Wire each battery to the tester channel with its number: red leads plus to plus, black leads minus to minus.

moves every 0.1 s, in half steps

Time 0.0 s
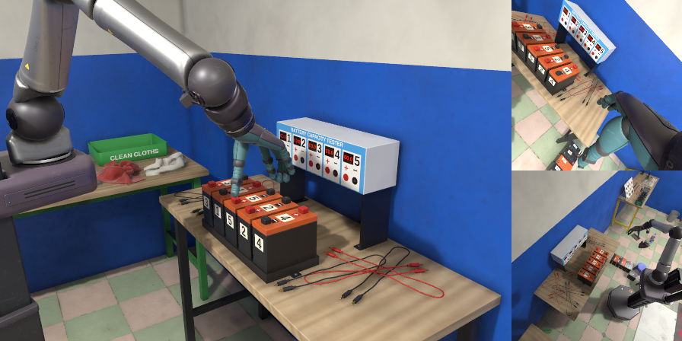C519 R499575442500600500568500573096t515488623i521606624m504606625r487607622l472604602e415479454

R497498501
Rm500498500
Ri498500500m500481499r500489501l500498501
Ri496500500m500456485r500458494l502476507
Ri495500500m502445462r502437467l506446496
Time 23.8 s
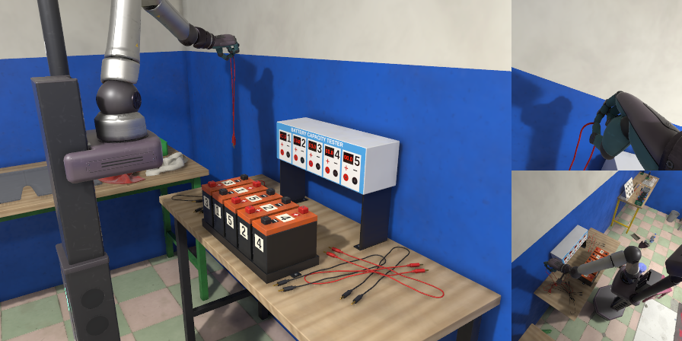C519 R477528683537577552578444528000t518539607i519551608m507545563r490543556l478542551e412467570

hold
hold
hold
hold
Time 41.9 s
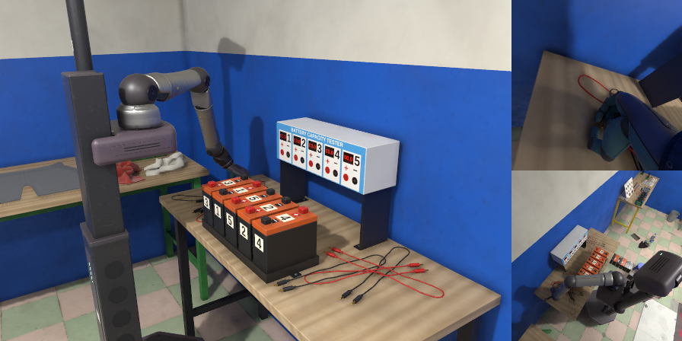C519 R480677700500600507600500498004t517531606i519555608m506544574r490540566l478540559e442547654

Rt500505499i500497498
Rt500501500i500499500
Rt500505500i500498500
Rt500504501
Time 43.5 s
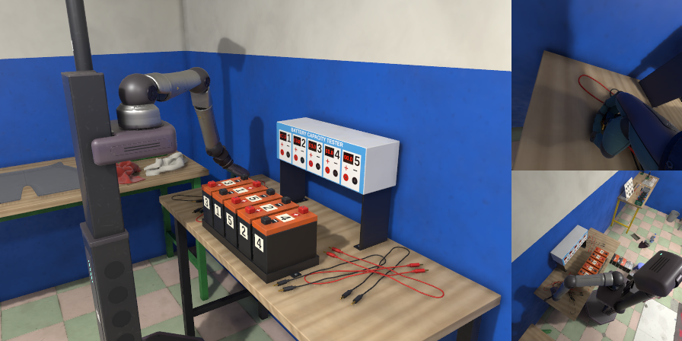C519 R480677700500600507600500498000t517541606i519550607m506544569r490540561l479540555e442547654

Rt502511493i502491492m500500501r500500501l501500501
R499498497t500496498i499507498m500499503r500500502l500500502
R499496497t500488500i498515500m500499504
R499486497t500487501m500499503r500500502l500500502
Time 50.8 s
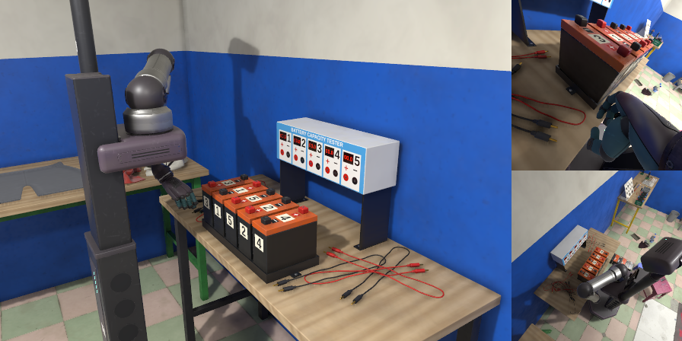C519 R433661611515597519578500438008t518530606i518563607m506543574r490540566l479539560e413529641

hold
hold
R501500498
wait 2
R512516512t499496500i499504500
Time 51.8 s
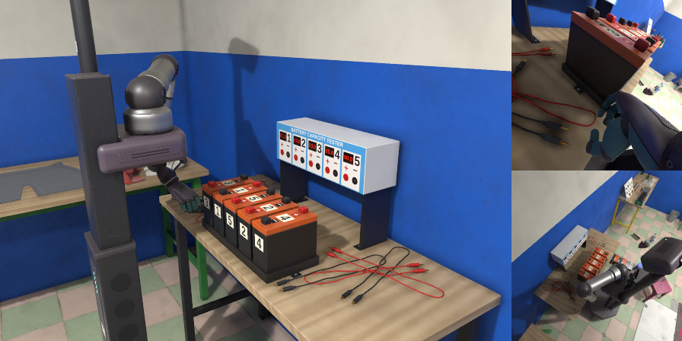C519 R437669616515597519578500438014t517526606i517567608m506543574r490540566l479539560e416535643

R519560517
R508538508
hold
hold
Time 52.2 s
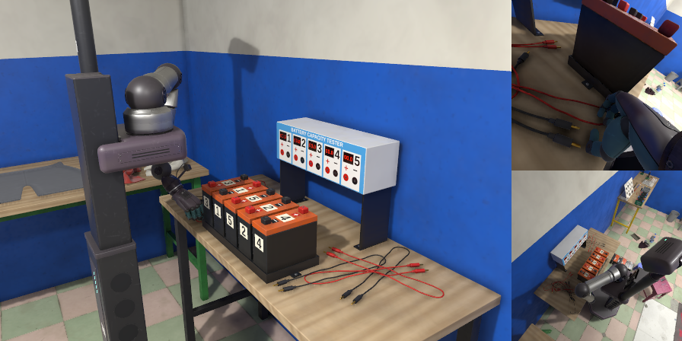C519 R440677619515597519578500438014t517526606i517567608m506543574r490540566l479539560e418542643

hold
hold
Rt500505500i500495500
hold
hold
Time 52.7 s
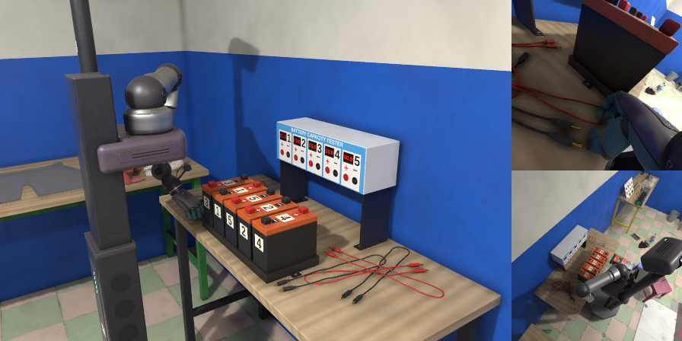C519 R440677619515597519578500438008t518530606i518563608m506543574r490540566l479539560e418543643

Ri501495500
Ri501495500
Rt500498500i501495500
Rt500496500i500495500
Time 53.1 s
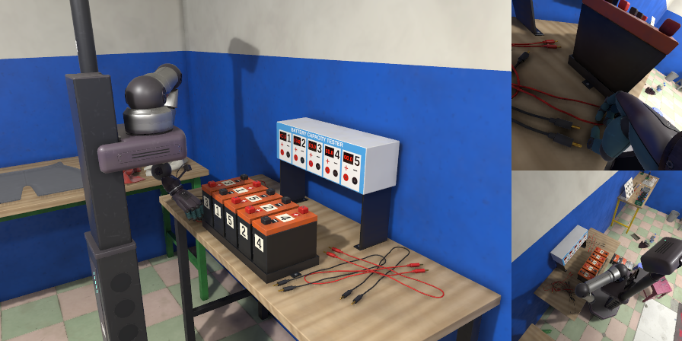C519 R440677619515597519578500438005t518531606i519558608m506543574r490540566l479539560e418543643

Ri500495500
R501502498i500495500
Ri501495500
R499500497t500503500i500498499m500500499r500500499l500500499
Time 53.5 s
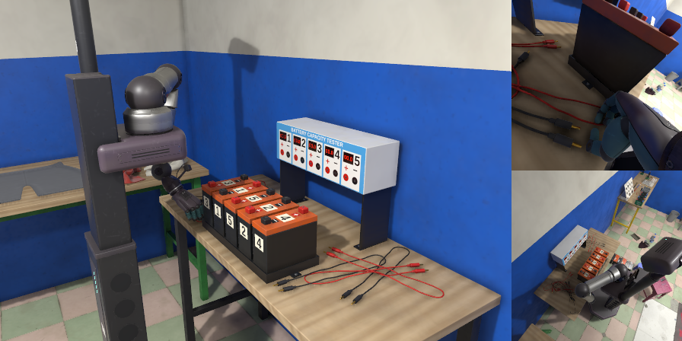C519 R440677619515597519578500438005t518528606i519553608m506543574r490540566l479539560e418543643

Rt501508498i501496497m500500497r500500497l500500497
Rt501512496i502493495
R501500498t501512496i502491495m500500497r500500497l501500497
Rt501509496i501492496m500500497r500500497l501501498
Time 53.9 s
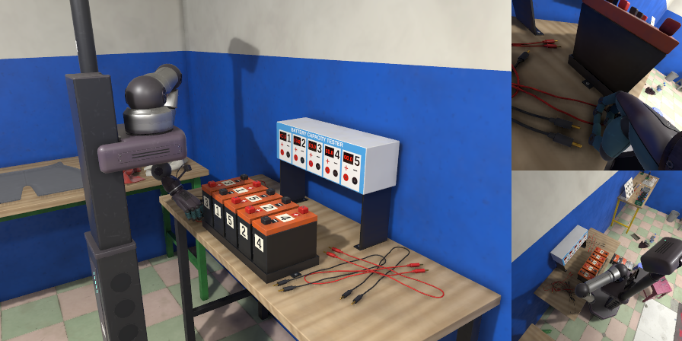C519 R440677619515597519578500438000t518537604i521548605m507543571r490540563l479539556e418543643

Rt501509497i500492497m500500497r500500497l501501498
R499498497t501510496i501491495m500500497r500500497l500500498
Ri502491494m500500497r500500497l500500498
R499500497t501511495i502490493m500500497l500500498
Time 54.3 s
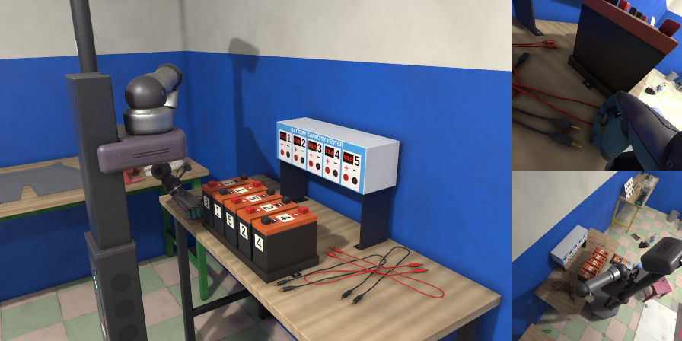C519 R440677619515597519578500438000t518538605i520547606m507543567r490540559l479540554e418543643

Rm500500497r500501497l500501498
R499492497t501508497i502492495m500500497l500501498
R499478497t501510496i502491494m500501498
R499452497503500499500t501511495i502490493m500501498r499501499l500501499
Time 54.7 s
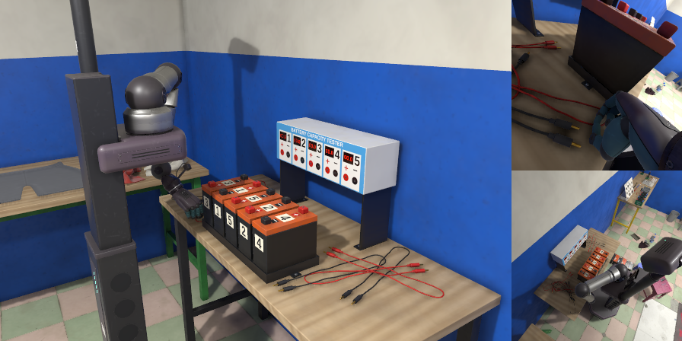C519 R439675619515597519578500438000t518538606i520547607m507544564r491541557l478541552e418542643

R501418498506500496500t501510495i502491494m500501499l500501499
R501386498513502490500t501511494i502490492m500501499r499501499
R499362497519502486500r500502499
R502348505527506481500i501493494e462364462
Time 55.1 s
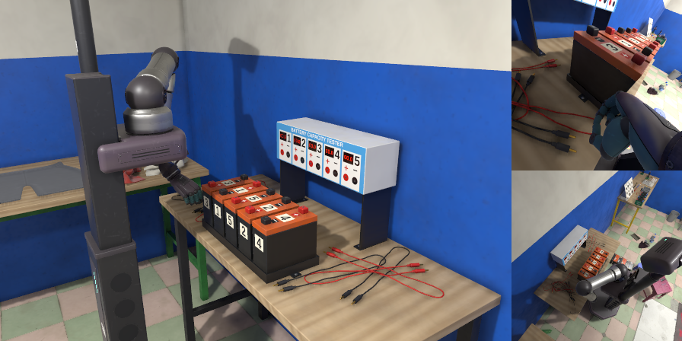C519 R440661619518595524578501437000t518538606i520547607m507545563r490542556l478542551e417528641

R510340524535512478500r500501500e467356449
R523338558542520479500m500500501e489348434
R540336600546530483500t501506497i500496497m500501498r500501498l500501499e518348421
R558336644549534486500t501500500i499501500
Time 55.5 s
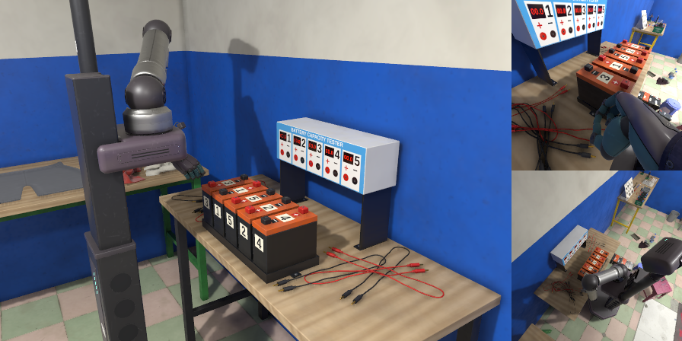C519 R444633630532585542571508430000t517539606i520549607m507546562r490544555l478543550e414505632

R574336679551538491500i500502500m500499501r500500501l500499501
R583336698552538496500m500498504r500498503l501498503
R586334703550538499500t500500499m500498505r500498504
R577332687544536503500m500499504r500499503l501499503
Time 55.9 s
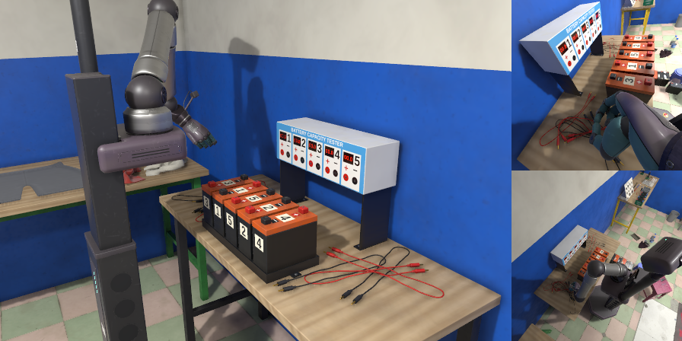C519 R456607661544571555556527421000t517538606i520551607m507544565r490542558l478541553e423487619

R567330661537536509500t501505497i501495497r500499502
R549330625528534516500t501510495i501491494m500501500r500500501l500500501
R533332592522534520500t501510495i501491494m500501498r500501498l500501499
R520348571518532523500t501505498i500496498m500500497r500501497l500501498
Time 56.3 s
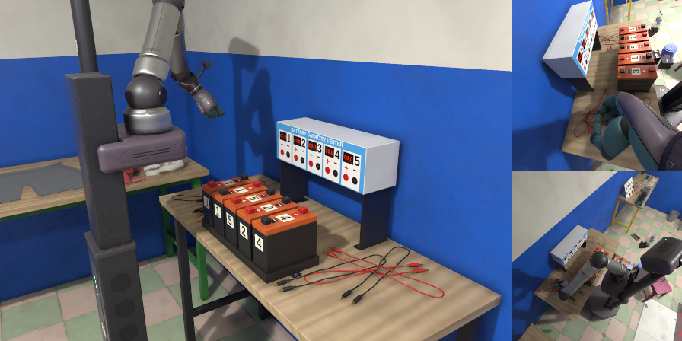C519 R464581681549567556537543418000t517539605i520549606m507544565r490542558l478541553e430480610

R512370564516532524500t501499500i500501500m500500497e516486477
R510406563515532526500m500500499e515504500
R510438565515532526500t500499500i499501501m500500501r500500501l501500501
R509468567515532526500m500500503r500499502l501499502
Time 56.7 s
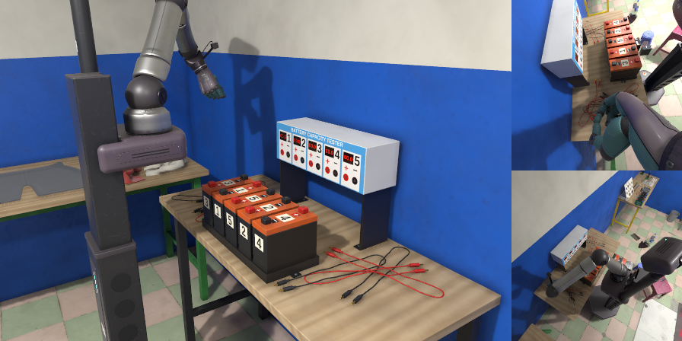C519 R465567691549569553516553417000t517538605i520551607m507544564r490542557l478541553e433479608

R511484567513534525500t501505498i501495498m500500503r500499503
R511492566513534525500t501510495i501491494m500500501r500500501
R511496566513534525500i501491494m500500499r499501499l500501499
R509500560513530525500t501504498i500496497m500500497r499501497l500501498e539562547
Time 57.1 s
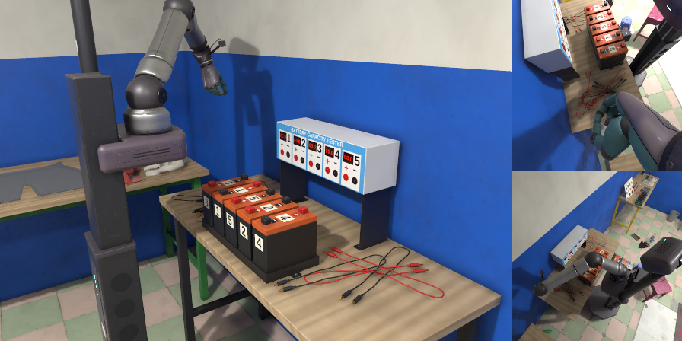C519 R467566701549572549496558419000t517539605i520550607m507544566r490542559l479541554e437486616

R508504553512526523500t501499500i500500499e543562542
R507516540510522517500e544558534
R505528528506516511500i498501500m500500501r500500501l500500501e536550528
R503542514503510508500i499500500m500500503r500499502l501499502e525540524
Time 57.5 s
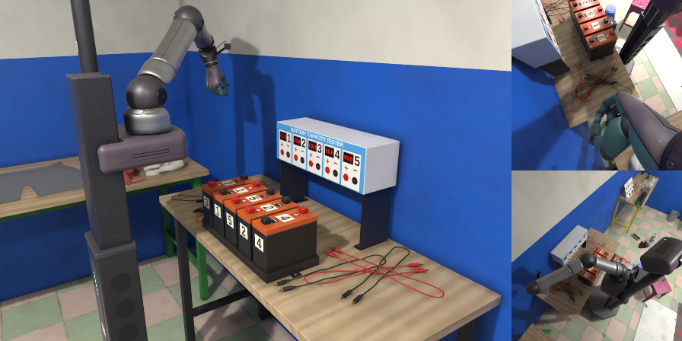C519 R468569709547575546478561424000t517538605i520551607m507544564r490542557l478541553e444495621

R498552504500504504500t500503499i500497499m500500504r500499503
R498552495496502505500t501508496i501493496m500500502
R497548488491500505500t501511495i502491494m500500499r500501499l500500499
R495538485489500506500t501505498i501496498m500500497r500501497l500501498
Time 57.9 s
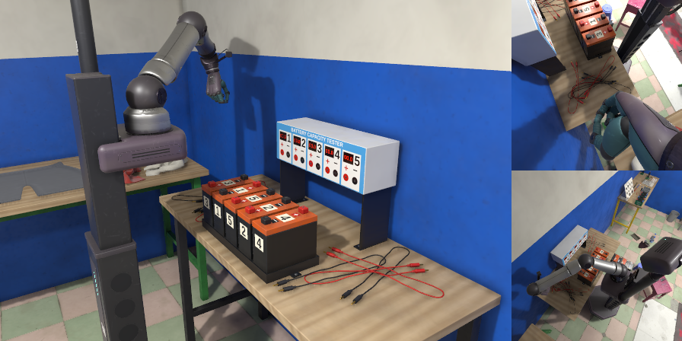C519 R467577709546577544475558423000t517539605i520549606m507544566r490542559l478541553e446499624

R494532482486500507500t500499500i500500501
R493530480484500506500t500499500i500501500m500501498e513534516
R493528480483500508500m500500501r500500501l501500501e515536517
R493528480483500508500m500500502r500500502l501499502e515538517
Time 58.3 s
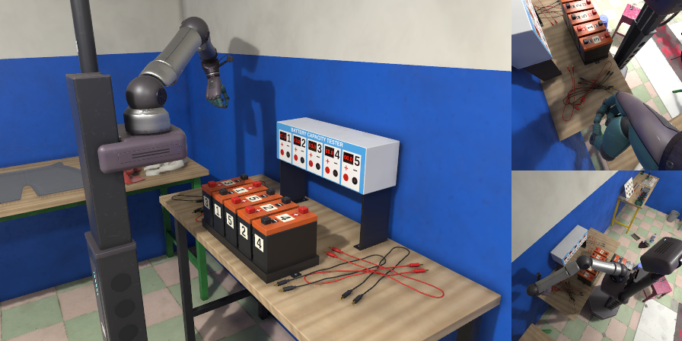C519 R467582706543583537473551418000t517538605i520551607m507544565r490542557l479541553e447503626

R493526480483500508500t501505497i501495497m500499503r500499503
R490530472482500507500t502510495i502491495m500500501r500500501
R487530464482500507500t502510495i502491495m500500499r500501499l500501499
R480534446482500507500t501505498i500496498m500500497r500501497l500501498
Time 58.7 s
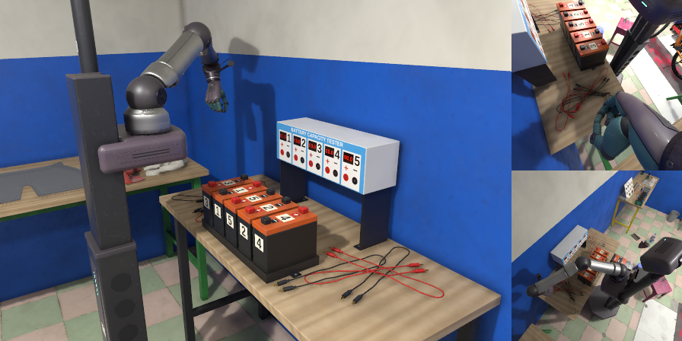C519 R465587703540587530472543414000t517539605i520549606m507544566r490542559l479541554e449507628

R474540424483500508500t501500500i500501500m500500497
R467548404484500506500m500501499
R462558389484500506500i500501500m500500501r500500501l500500501
R458572383482500507500m500500503r500499502l500499502
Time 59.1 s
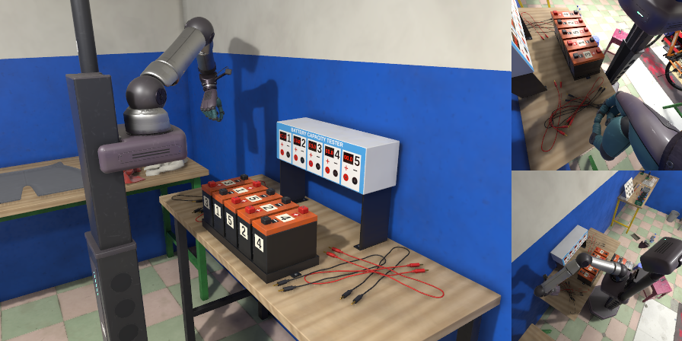C519 R460595688536591521471533410000t518538605i520551607m507544564r490542557l478541553e452504624

R456582377482500507500m500499503r500499503
R455594377482500507500t500503499i501497499m500500503l501499502
R455604375483500508500t501507496i501493496m500500501l501500500
R455614375483502510500t501510494i502490494m500500499r500501499l500501499e516520504
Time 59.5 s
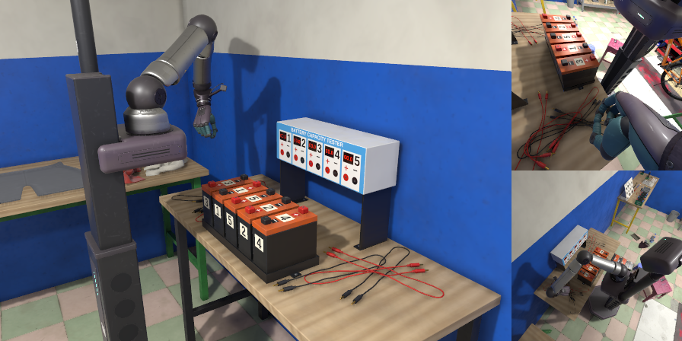C519 R454610669533594512470523408000t517539605i521550606m507544567r490541560l479540554e455502621

R456622373483502510500t500505497i500495497m500500497r500501497l500501498
R456628373483500510500t500499500i499500500l500501498
R456636373482500507500m500501498
R457642375483500508500m500500501r500500501l501500500
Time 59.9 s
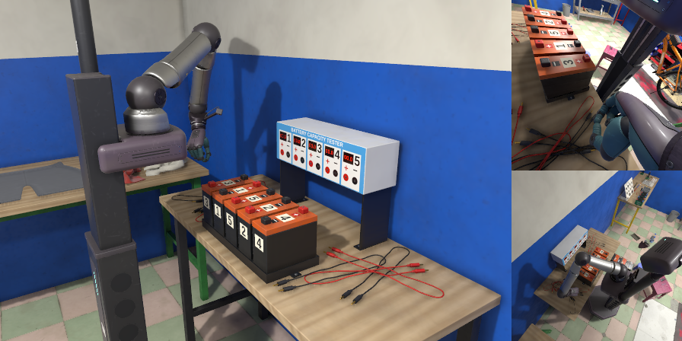C519 R447631649529596503468513406000t517538605i520550607m507545564r490542557l478541552e457508624

R455650375483500508500m500500502r500499502l501499502
R455656375485500509500t501503499i501498499m500499503r500499503
R455662377485500509500t501508496i501494496r500500501e503622540
R458656383488500508500t502511495i502491494m500500499r499501499l500500499e493626538
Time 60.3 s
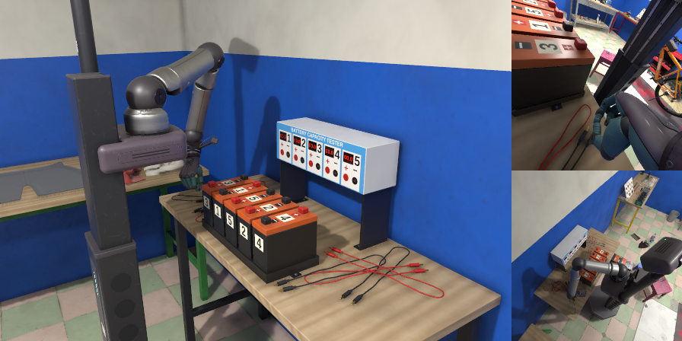C519 R441656630525597495468503405000t517539605i520550607m507544567r490542560l479540554e459524630

R462644395t501505497i501496497m500500497r499501497l500500498e487620531
R469614415t500499500i500500501
R478582439i500501500m500501498l500501499
R488548462m500501501r500500501l500500501
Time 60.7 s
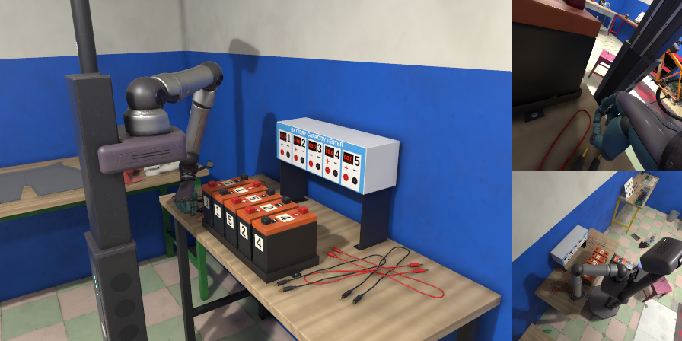C519 R436673617523597492468500405000t517538605i521550607m507544564r490542557l478541552e457541634

R493524480i499500500m500500502r500499502
Rt501505498i501495498m500499503r500499502l501499502
Rt501510495i501491495m500500501l501500500
Ri501491494m500501499r500501499l500501499
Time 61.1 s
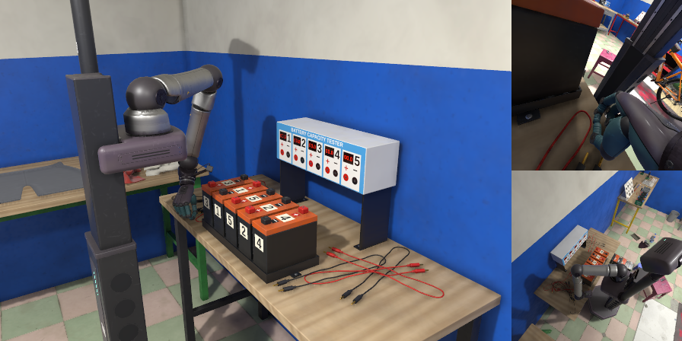C519 R436676616523597493468500405000t517539605i521549607m507544566r490541559l479540553e456544635

Rt501505498i499496497m500500497r500501497l500501498
Rt501499500i500501500m500500497r500500498
R499490497t501498500i500503500m500500499
R495476496499500502500t501494501i500508501m500499504r500499504l501498502
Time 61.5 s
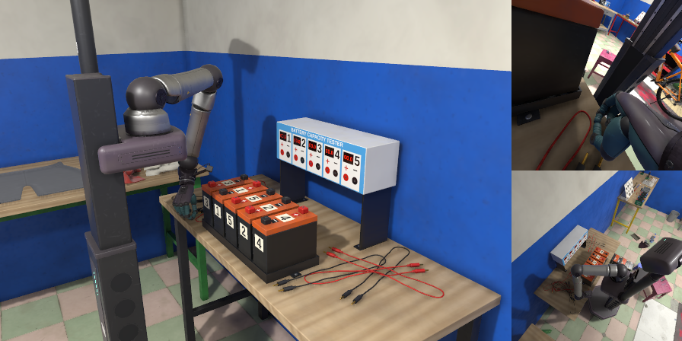C519 R436675616523597493468500405000t517538605i520551607m507544564r490542557l478541552e456544635

R488456493498496506500t500491502i499513501m499501507l501498507
R478436484500490511500t500492502i498512501m499501508r500499508
R475428481502486516500t500495501m500500506
R478428480506482522500m500499504
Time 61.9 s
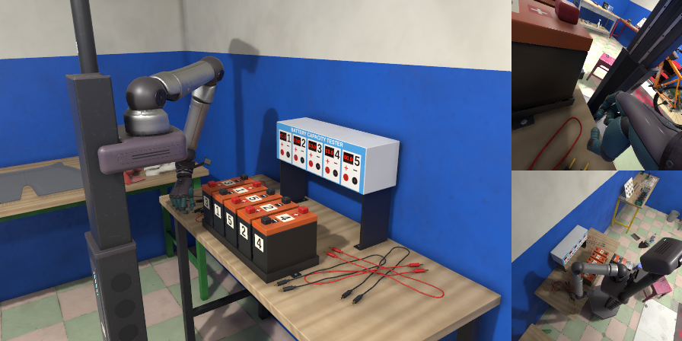C519 R433666614518598494473499404010t517529606i518564608m506544573r490540565l479539559e458537633

R485446485508482523500l500500501
R493468491509484521500
R498488495t500501500
R499498497503494508500
